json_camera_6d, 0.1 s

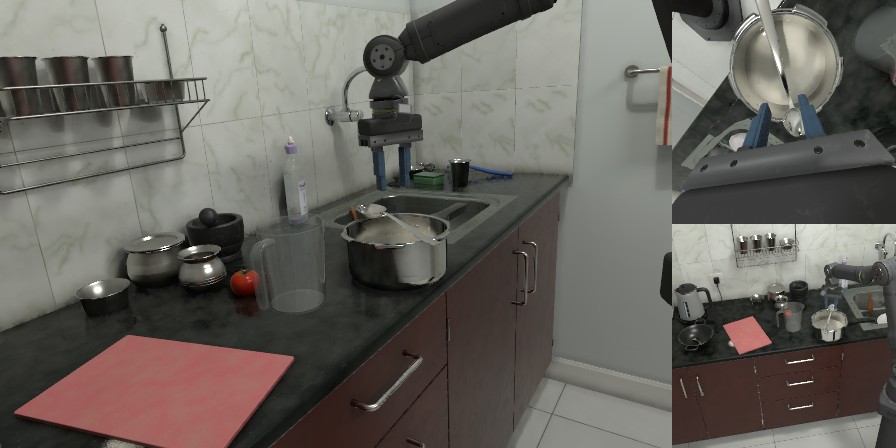R 108 -79 914, 8 96 28, -91 19 -37, 40. Camera 528, -8 -96 -28
{"arm": {"position": [0.108, -0.079, 0.914], "rotation": [0.410, 0.219, -0.885, -0.908, 0.188, -0.374], "gripper": 0.040}}

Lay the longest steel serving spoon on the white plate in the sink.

{"arm": {"position": [0.108, -0.075, 0.915], "rotation": [0.417, 0.221, -0.882, -0.905, 0.188, -0.380], "gripper": 0.040}}
